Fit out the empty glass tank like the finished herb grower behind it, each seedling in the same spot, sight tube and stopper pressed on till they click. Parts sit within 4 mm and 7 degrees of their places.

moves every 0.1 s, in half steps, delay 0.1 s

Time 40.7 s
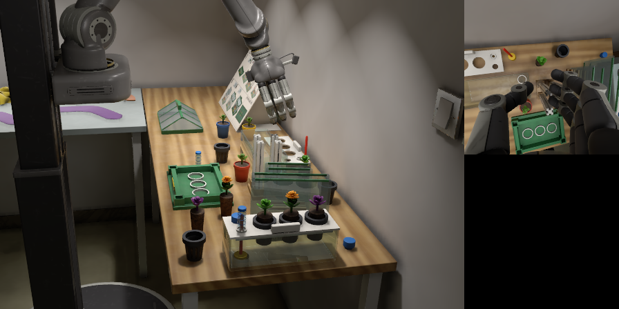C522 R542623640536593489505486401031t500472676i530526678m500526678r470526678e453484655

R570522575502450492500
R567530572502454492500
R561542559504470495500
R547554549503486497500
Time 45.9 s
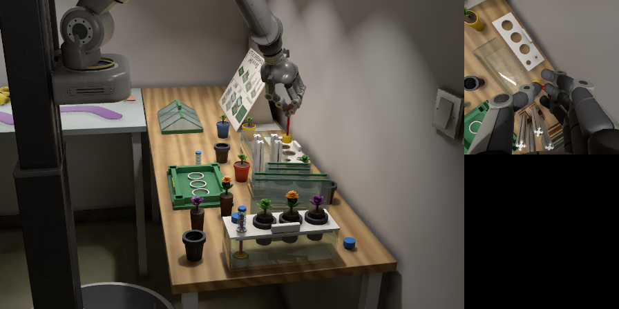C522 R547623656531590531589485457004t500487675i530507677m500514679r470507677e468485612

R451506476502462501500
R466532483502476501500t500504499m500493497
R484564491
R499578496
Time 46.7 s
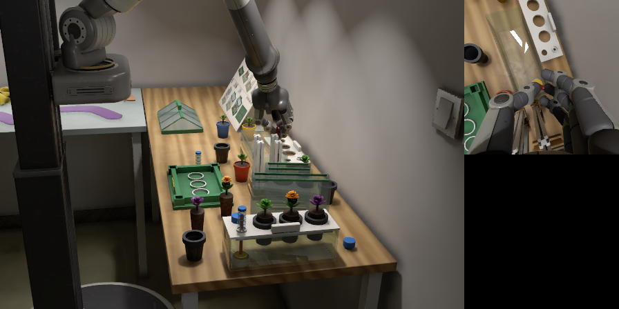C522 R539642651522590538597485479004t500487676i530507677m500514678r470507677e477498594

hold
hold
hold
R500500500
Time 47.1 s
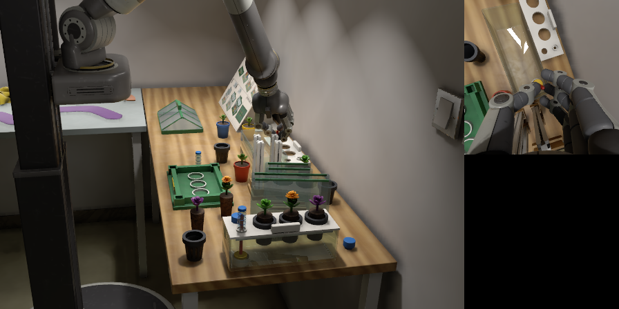C522 R539644651522590538597485478004t500487676i530507677m500514678r470507677e479500593

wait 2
R503514499499500504500
R506526496500500506500
R505530497
R503524499
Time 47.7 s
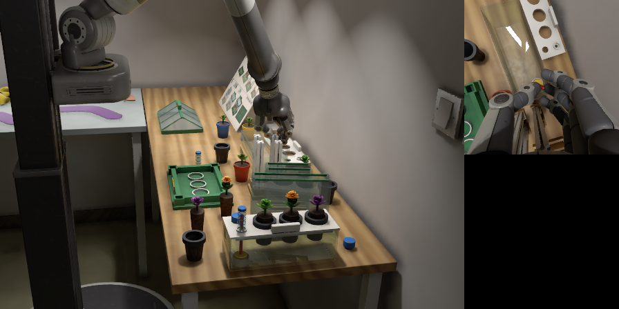C522 R540647651520590538597488479004t500487676i530507677m500514678r470507677e481502594

R498512499
R499504502
hold
R500500500
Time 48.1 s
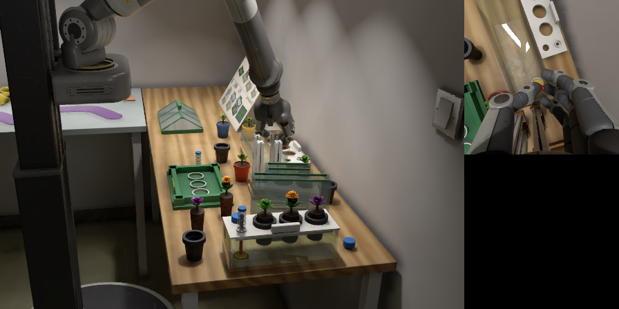C522 R540650650520590538597488478004t500487676i530507677m500514678r470507677e482505593

Rt500503499m500495498
Rt500501499m500498499
Rt500499500i500501500m500501500r500501500
Rt500498500i500503500m500502500r500503500
Rt500496500i500504500m500503500r500504500
Rt500495500i500505500m500504500r500505500
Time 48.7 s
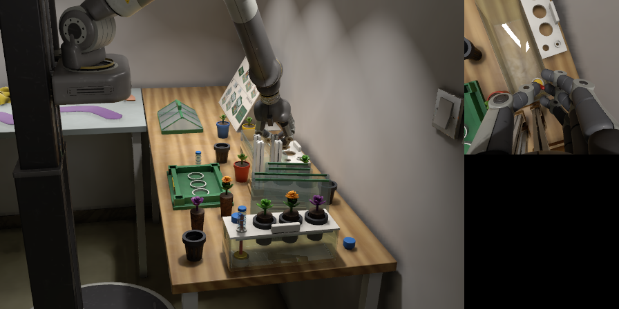C522 R540650650520590538597488478006t500486676i530508677m500515679r470508677e482505593

Ri500507501r500507501
Rt500497500i500506501m500501500r500506501
Ri500505501r500505501
hold
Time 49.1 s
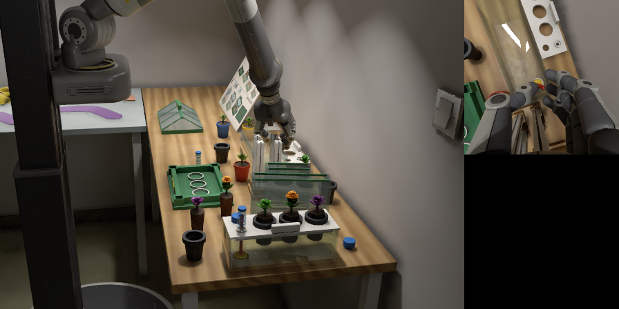C522 R540650650520590538597488478014t500481676i530515677m500519679r470515677e482505593

hold
hold
R499464504t500492500i500509500m500507499r500509500
R496432511499498502500t500483500i500517500m500516499r500517500
R488432530497488501500t500476500i500524500m500523500r500524500
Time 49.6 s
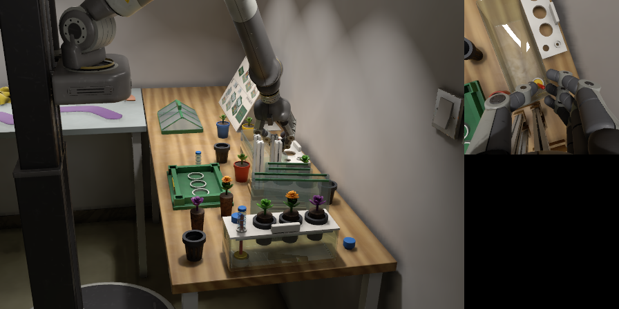C522 R540648651520590538597488478016t500480676i530518678m500519678r470518678e481503594

R482452551495476503500t500472500i500527500m500527500r500527500
R482478563491462503500t500471499i500528500m500528500r500528500
R483498566489452503500
R480512567487448502500i500511500r500511500
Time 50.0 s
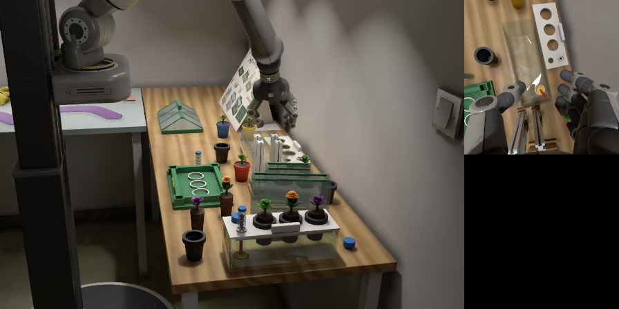C522 R537637660512592537599489496072t500452676i530547678m500547678r470547678e477495603

R484516568487446502500t500494500m500504500
R491516568487446500500
R496516570488448498500
R500516571486448498500
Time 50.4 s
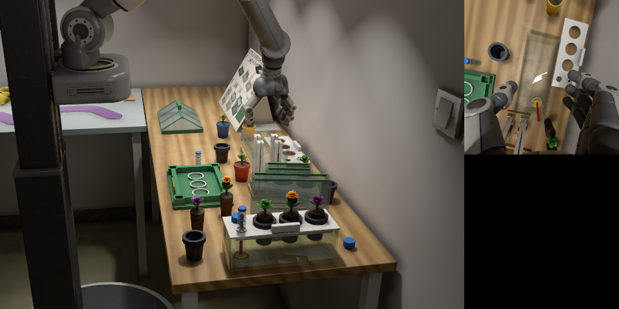C522 R533640675497595530592491537096t500439676i530558678m500558678r470558678e482500617

R506516571487448496500
R511516571489448494500
R513514569490446493500
R518514569490446491500
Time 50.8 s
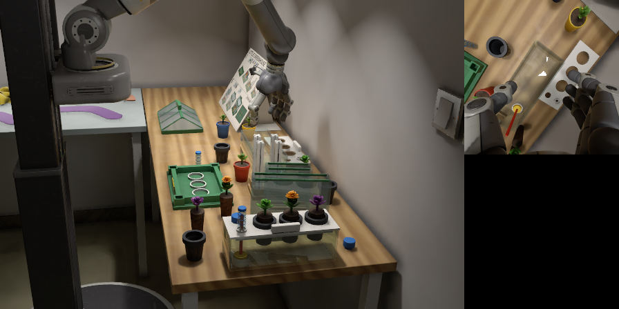C522 R534644691490598518570494571096t500439676i530558678m500559678r470558678e486508632

R522514570490448491500
R522514568493448489500
R525512565493448489500
R525514565494448487500
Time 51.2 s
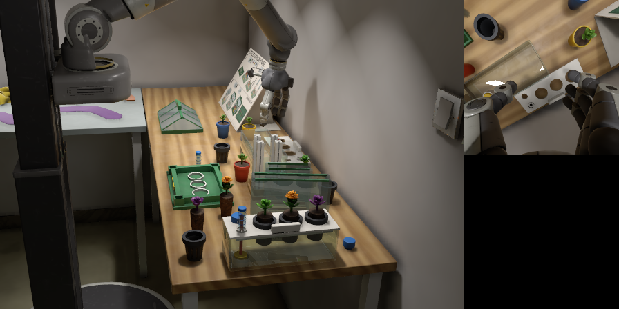C522 R539647706491599507535497594096t500439676i530558678m500559678r470558678e487519646

R525518565496448486500
R524522562498448487500
R523528560498450487500
R521542557499470491500
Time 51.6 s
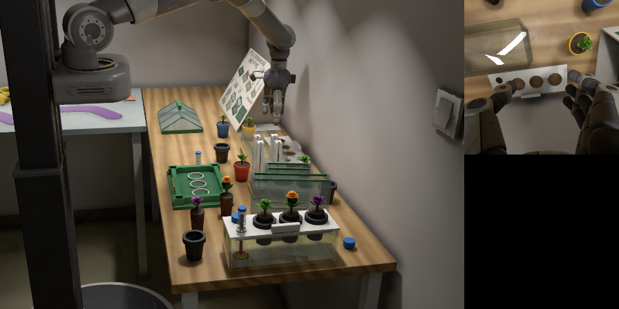C522 R544651720499600501495499600096t500439676i530558678m500559678r470558678e487531658

R520552550
R514552530
R505542510503500499500
R502522501
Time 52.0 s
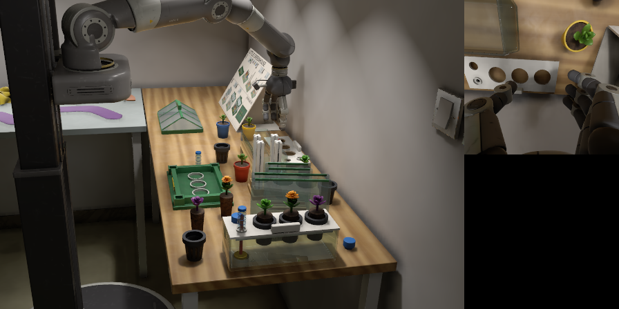C522 R548661730502600499481501598096t500439676i530558678m500559678r470558678e486547667

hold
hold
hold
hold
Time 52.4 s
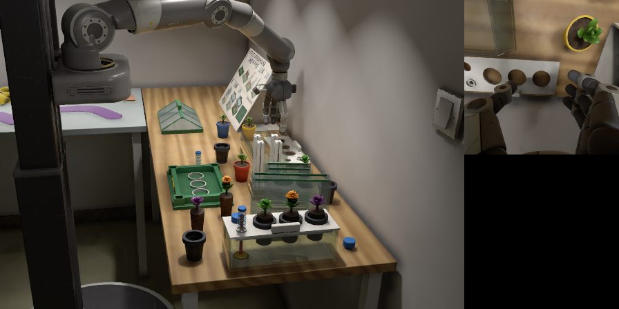C522 R549664730502600500481500598096t500439676i530558678m500559678r470558678e486549667

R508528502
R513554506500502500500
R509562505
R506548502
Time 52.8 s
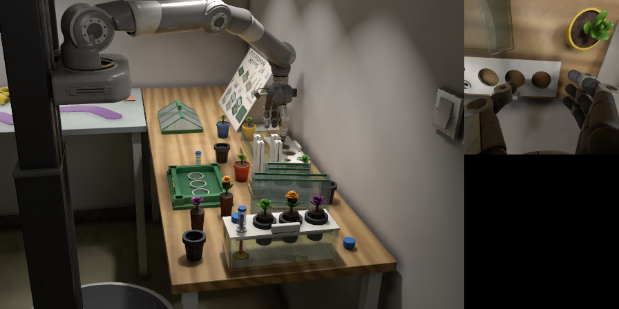C522 R550670731502600500482500598096t500439676i530558678m500559678r470558678e485557668

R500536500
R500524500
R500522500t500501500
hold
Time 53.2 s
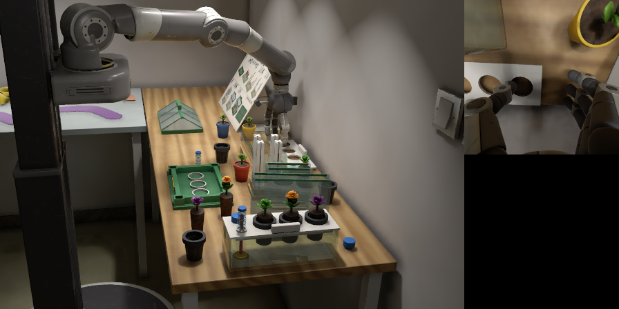C522 R551676731503600499482501598097t500438676i530558678m500559678r470558678e484566670

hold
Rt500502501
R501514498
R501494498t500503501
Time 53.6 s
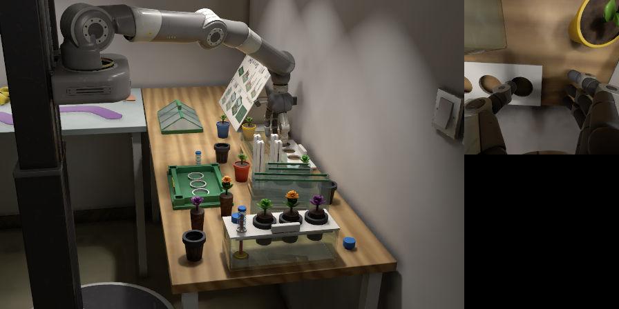C522 R551676731503600498482503598097t500438675i530558678m500559678r470558678e483567671

R502472494506498500500
R507464477t500501501
R512474458504500499500t500499500
R513500454503500499500
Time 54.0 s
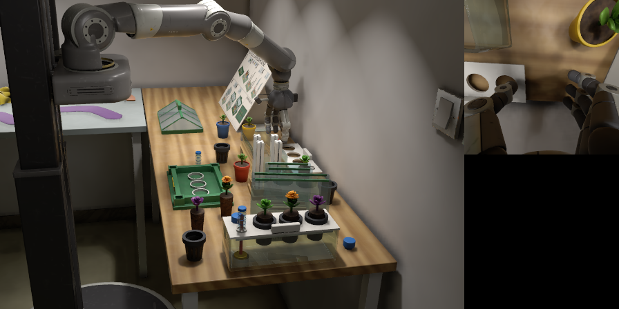C522 R551672729503600500481501598095t500440676i530558678m500559678r470558678e486558668

R512516462
R507524479
R502524492
R498526499
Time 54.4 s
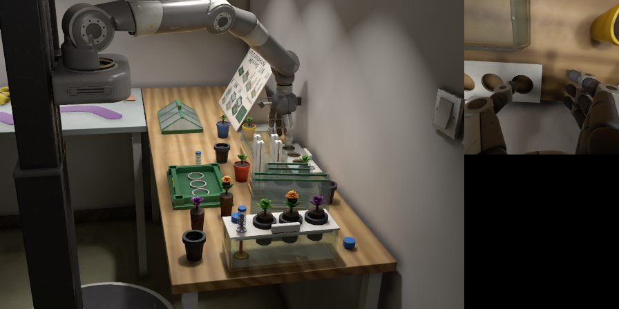C522 R554674721504600501481500598096t500439676i530558678m500559678r470558678e489554663

R499522502
R498522499
hold
R499520497t500502501
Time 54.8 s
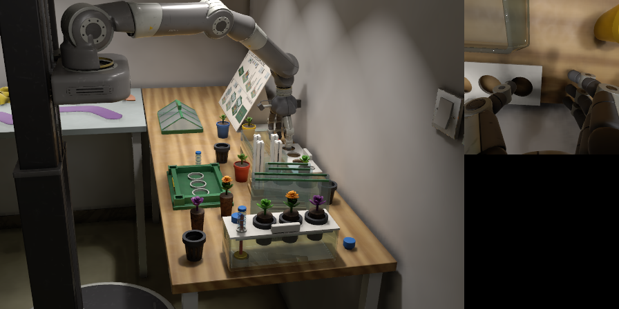C522 R554676721505600499481502598098t500438675i530558678m500559678r470558678e488557664

hold
R499514497t500503501
R499494496
R501472492508500501500
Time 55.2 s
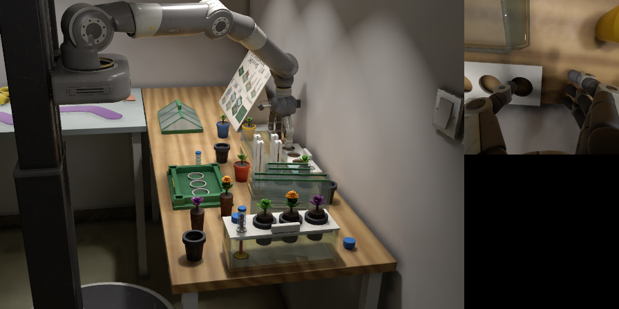C522 R554676721505600498481503598097t500438676i530558678m500559678r470558678e488557665

R508466475507500498500e517446459
R511478459505500497500t500499500
R513498454
R512504462503500499500
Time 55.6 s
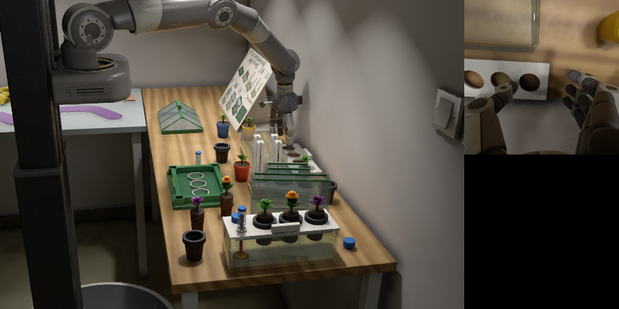C522 R555671716506600501481500598095t500440676i530558678m500559678r470558678e491548658

R505504478
hold
hold
hold
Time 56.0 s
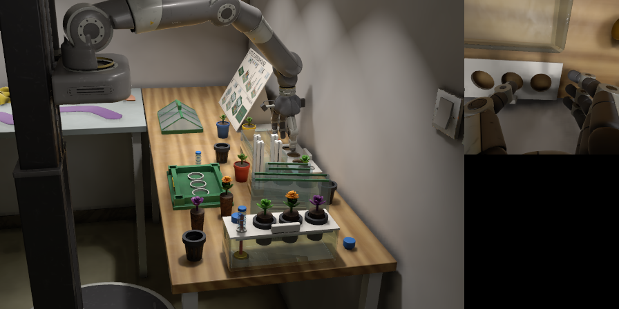C522 R556672711507600503481499598096t500440676i530558678m500559678r470558678e492546654

hold
R500514500
R502530501
R502532501
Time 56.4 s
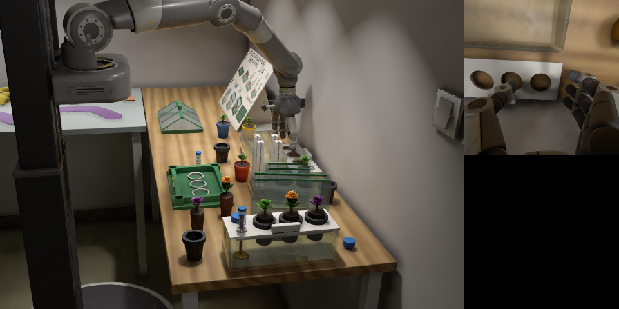C522 R556673711507600502481499598096t500440676i530558678m500559678r470558678e492547655

R500524500
R500512500
hold
hold
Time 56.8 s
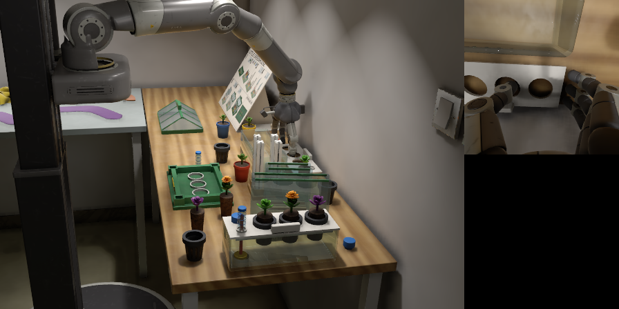C522 R556678711506600502481499598096t500440676i530558678m500559678r470558678e492552655

Rt500504500i500496500m500496500r500496500
Rt500512500i500488500m500488500r500488500
hold
Ri500488500m500489500r500489500
Rt500494500i500499500m500501500r500501500
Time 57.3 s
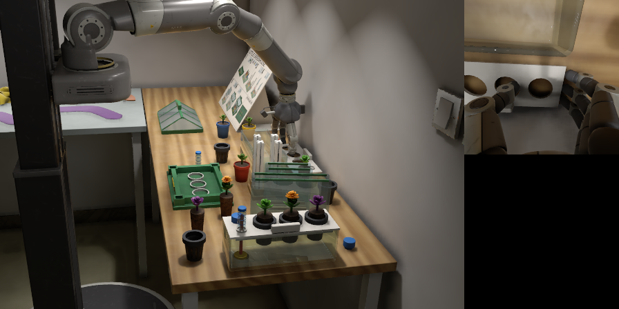C522 R557678711506600503481499598081t500446676i530551678m500551678r470550678e492552655

Rt500508499i500497500m500496500r500496500
Rt500519497i500493499m500492499r500492499
Rt500528495i500488499m500487498r500487498
Rt500525496m500487498r500487498
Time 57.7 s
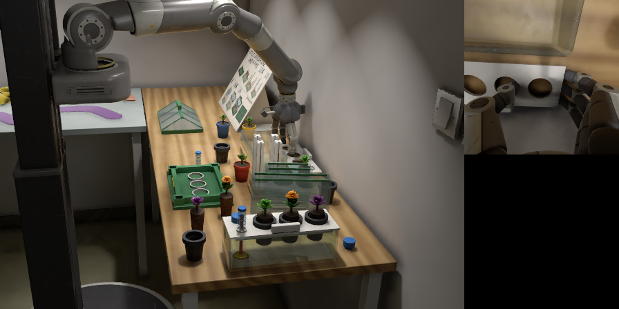C522 R557678711506600503481499598079t500447676i530550678m500549678r470549678e492552655

Rt500526496i500485499m500484498r500484498
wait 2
R498486499r500485498
R496470499
R496458499
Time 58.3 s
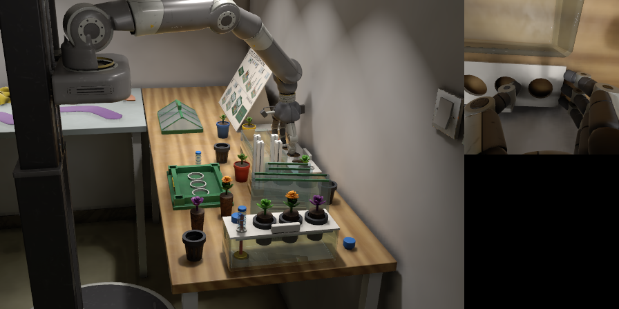C522 R556677711506600503481499598078t500448676i530549678m500549678r470548678e492551655

R494458498
R496476499t500491502i500504500m500505501r500506501
Ri500507501
hold
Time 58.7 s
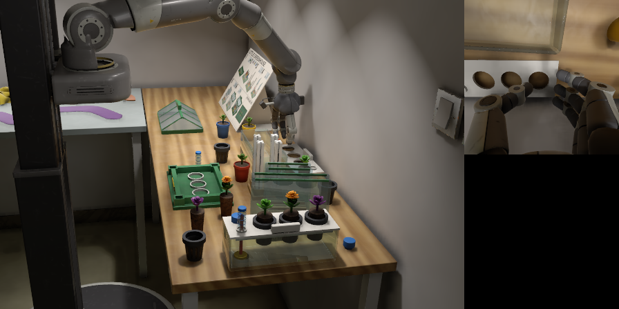C522 R555669711507600503481499598042t500470673i530536677m500535677r470535676e492543654

Rt500492501
hold
Rt500494500i500505500m500505500r500505500
R501502498t500486500i500513500m500514500r500513500
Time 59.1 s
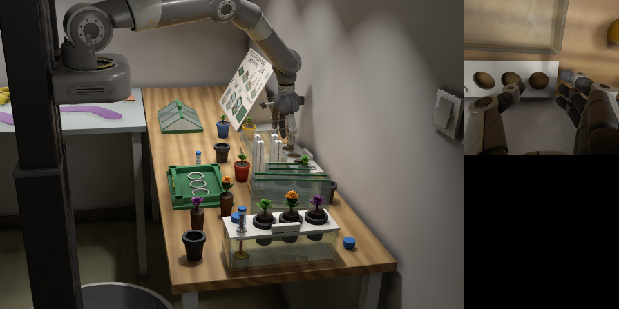C522 R555670711507600502481499598064t500455676i530543678m500543678r470543678e492543654

R501504498502498501500t500485500i500515500m500515500r500515500
R501504498
R501504498501498503500
R503504499
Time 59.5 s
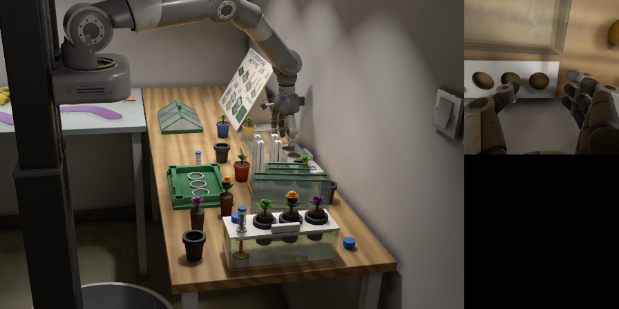C522 R555670710506600503480498598091t500442676i530556678m500556678r470557678e492544653

R503504497499498502500
R501504498502498501500
R501504498502498501500
R501502498
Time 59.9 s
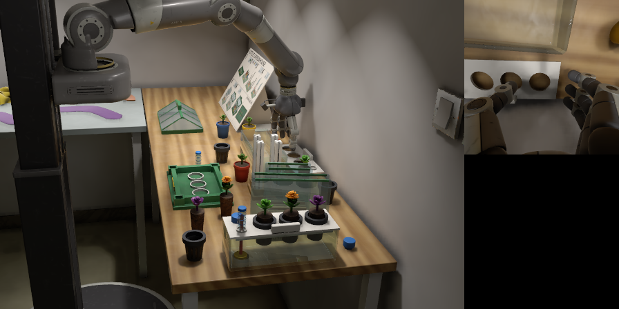C522 R556671710505600504479497598095t500440676i530558678m500558678r470558678e493546653

R501504498501498503500
R501504498
R503508499500498500500
R502520501500498500500
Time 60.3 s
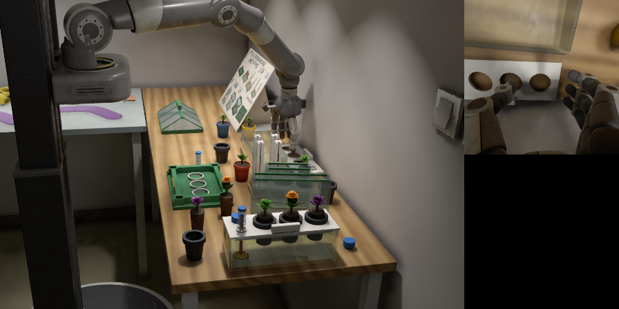C522 R556672710503600505478496597095t500440676i530558678m500558678r470559678e493547652

R500530500
R498530499
R501520498
R500510500
